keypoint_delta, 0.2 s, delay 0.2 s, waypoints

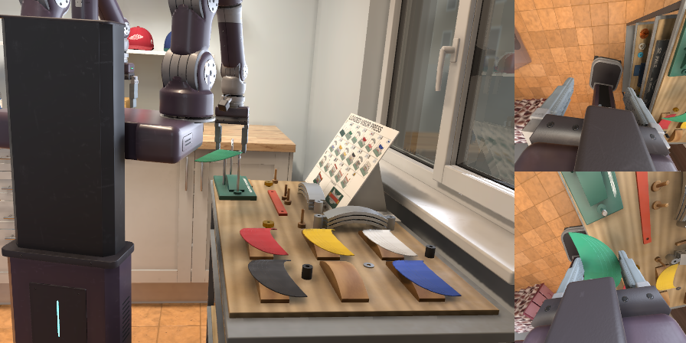R -61 266 1366, 1 100 -1, 100 -1 -5, 66. L -429 165 1480, 0 100 0, 99 0 -13, 94. Base. Camera 455, 1 24 97, 100 -6 0

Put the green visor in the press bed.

R456482583513498468482500534 L500500500500500500500500500 B500500500
